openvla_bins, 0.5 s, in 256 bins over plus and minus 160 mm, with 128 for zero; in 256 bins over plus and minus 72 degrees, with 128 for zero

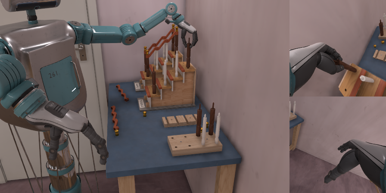R -146 128 545, 10 90 42, 99 -3 -16, 96, tips 15 -12 123, 21 106 124, 4 106 125. L 250 -291 1420, 5 90 44, -94 -10 31, 13, tips 15 -32 124, 24 -61 125, 6 -60 125. Base. Camera 1597, -4 -91 -42

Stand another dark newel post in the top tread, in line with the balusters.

128 128 128 128 128 128 255 128 128 128 128 128 128 128 128 128 129 139 134 129 127 129 0 129 127 127 128 128 128 128 127 128 128 128 128
